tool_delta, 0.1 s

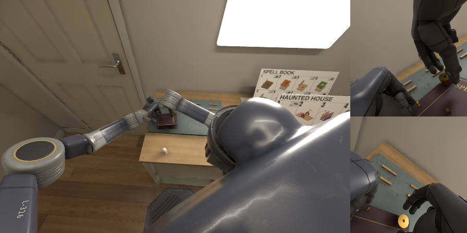R -14 546 465, 0 100 0, 14 0 99, 36, tips 15 21 125, 24 73 126, 6 72 125, -10 40 66, -22 40 59. L -96 573 480, 36 87 33, -23 43 -87, 0, tips 21 -44 80, 18 -47 124, 6 -43 74, -10 -40 66, -22 -39 60. Base. Head -41 52. Camera 627, 0 79 62, 100 0 0

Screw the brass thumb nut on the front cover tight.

R498500500500500458501t500500500i500500500m500501500r500500500l500500500 L501500500500500500501t500500500i500499500m500500500r500500500l500500501 B500500500 E500500
